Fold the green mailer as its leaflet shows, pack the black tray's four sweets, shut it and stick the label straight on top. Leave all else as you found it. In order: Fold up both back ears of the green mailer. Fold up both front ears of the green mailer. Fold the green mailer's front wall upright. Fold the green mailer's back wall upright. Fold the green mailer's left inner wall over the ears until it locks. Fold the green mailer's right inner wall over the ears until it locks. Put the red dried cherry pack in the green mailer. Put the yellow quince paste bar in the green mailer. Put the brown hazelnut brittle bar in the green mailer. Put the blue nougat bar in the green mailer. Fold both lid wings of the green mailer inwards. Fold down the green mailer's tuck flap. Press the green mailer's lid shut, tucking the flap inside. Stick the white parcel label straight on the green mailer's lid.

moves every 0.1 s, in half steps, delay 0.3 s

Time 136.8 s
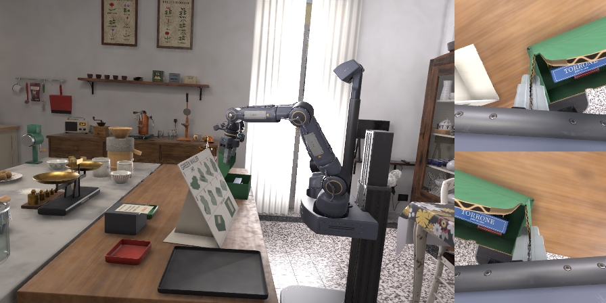C508 R512568695486599498486500599002e598500699 L504567638487599505540500592002e581503600

R516506490501520516500 L516506507503480517500
R531514494504504533500 L530516499506496534500
R540522494506498542500 L538524493506502545500
R538528496507500547500 L537528494506502548500
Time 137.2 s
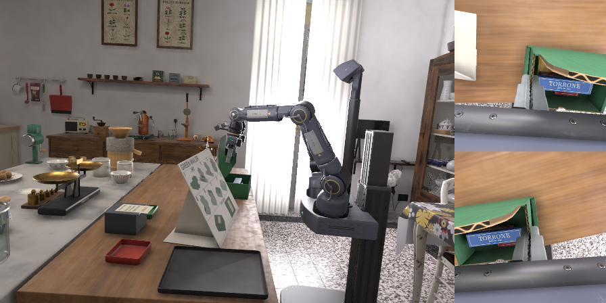C508 R512568691480598504520500598002e602499693 L506568642481598501508500600002e586500603

R535532496508500548500 L533532493507500549500
R533534496507500547500 L531534494507500549500
R527532496506500540500 L527530496507500541500
R523526497504500530500 L521526499506500531500
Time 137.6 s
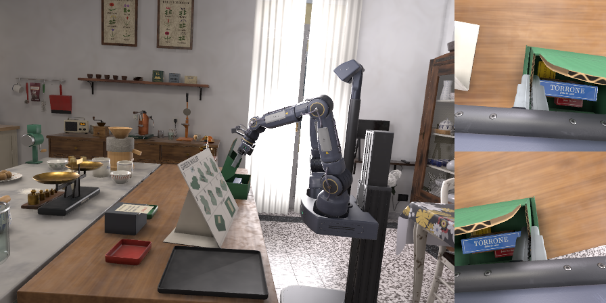C508 R520574690447584508519502598002e622492695 L513574640447585506509499600002e603494594

R513514499503500517500 L513514501504500518500e518494524
L507504501e508496514
hold
hold
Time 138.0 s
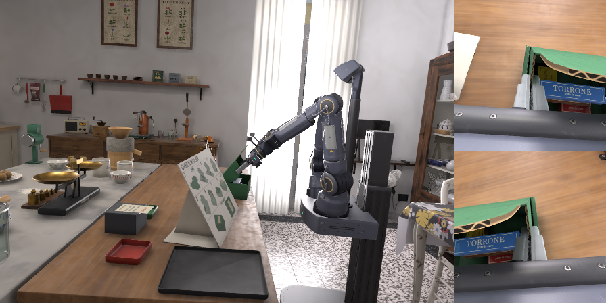C508 R525580689429569511517503598002e629493682 L518580640428569509510497599002e610491597

R503498500500500500516
hold
hold
hold
